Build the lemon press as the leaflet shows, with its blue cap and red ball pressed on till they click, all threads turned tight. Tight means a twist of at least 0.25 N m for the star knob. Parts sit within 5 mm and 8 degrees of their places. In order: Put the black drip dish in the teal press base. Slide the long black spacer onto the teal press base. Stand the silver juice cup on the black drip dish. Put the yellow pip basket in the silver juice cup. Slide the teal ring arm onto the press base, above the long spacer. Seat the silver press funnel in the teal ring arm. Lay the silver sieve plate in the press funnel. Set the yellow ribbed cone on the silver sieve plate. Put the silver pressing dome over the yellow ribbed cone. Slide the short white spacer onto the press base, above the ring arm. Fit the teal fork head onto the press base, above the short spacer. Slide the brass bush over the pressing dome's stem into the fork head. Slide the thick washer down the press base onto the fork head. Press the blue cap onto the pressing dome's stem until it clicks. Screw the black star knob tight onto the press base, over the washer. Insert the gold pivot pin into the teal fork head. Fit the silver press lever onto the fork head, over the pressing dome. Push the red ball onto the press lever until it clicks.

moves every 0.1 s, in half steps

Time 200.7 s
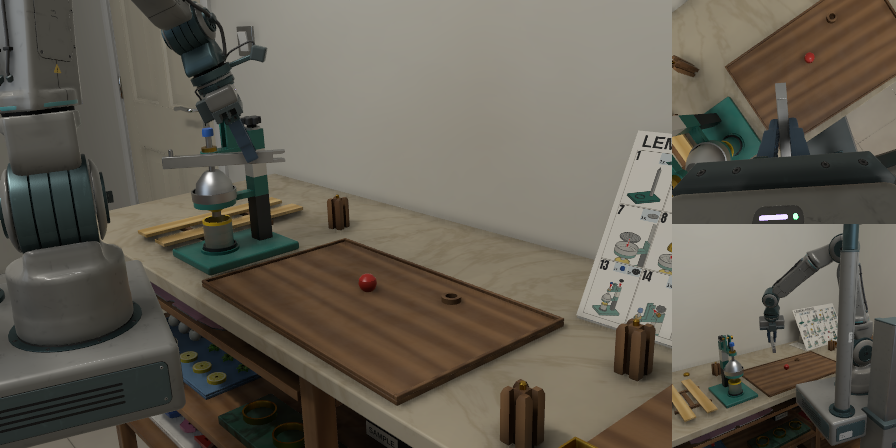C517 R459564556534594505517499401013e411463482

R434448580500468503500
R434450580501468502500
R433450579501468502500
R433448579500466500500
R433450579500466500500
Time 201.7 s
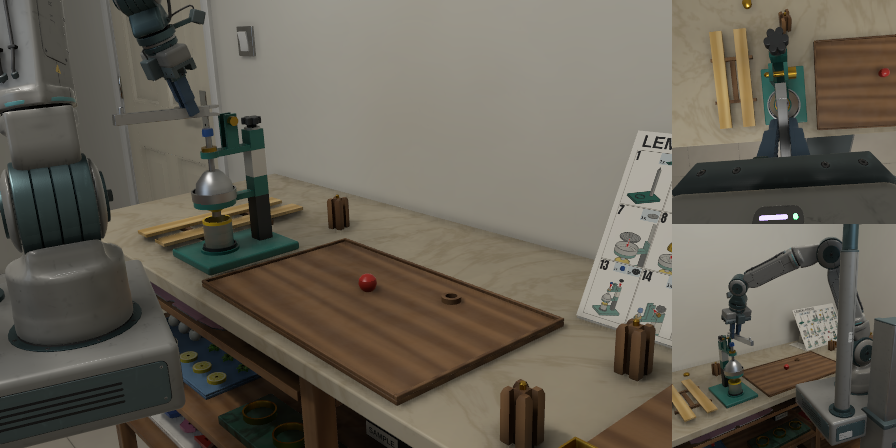C517 R429551591525595520562500422013e402467496

R500528500
hold
hold
hold
R502500499
R504502502
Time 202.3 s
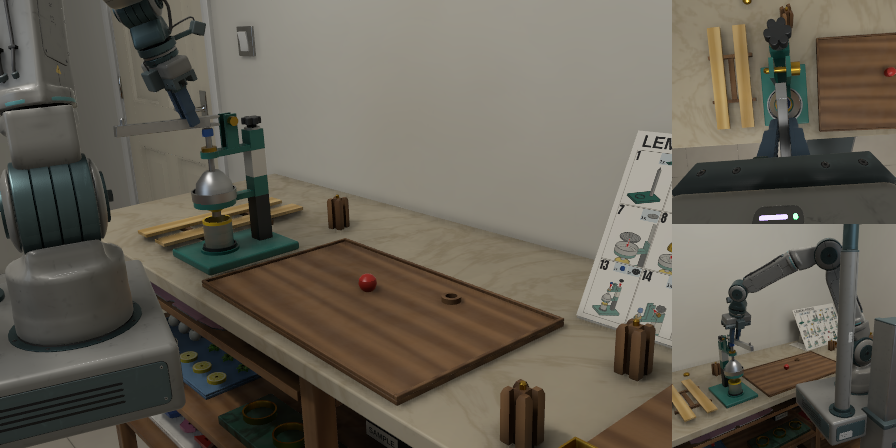C517 R429555591525595520563500422013e401467498

R507502505
R509500508
R511500507
R509500505
R509500505
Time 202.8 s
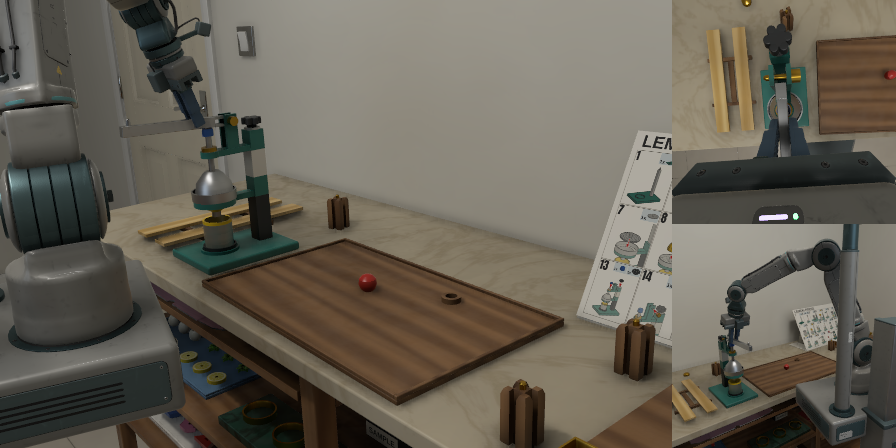C517 R431555593525595520563500422013e402468500

R508498506
R509498508
R511500507
R511500507
R509500505
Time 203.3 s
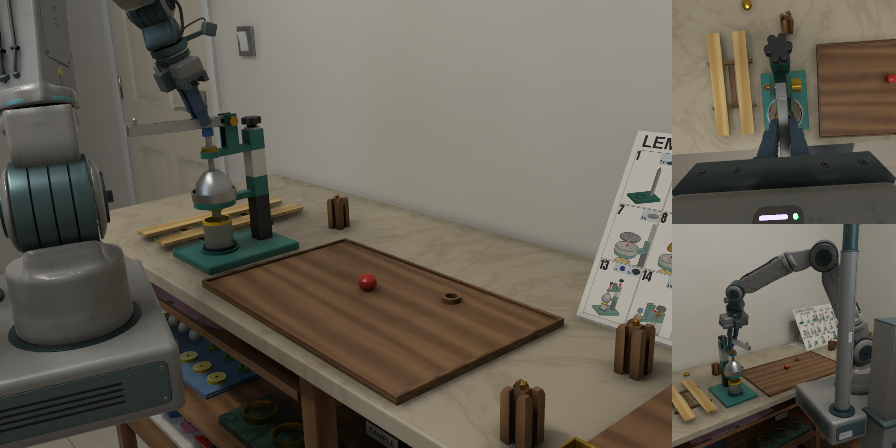C517 R433555595525595520563500422013e402469502

R508498506
R508500506502500499500
R509500508502500496500
R509502505503500495500
R505502503505500493500
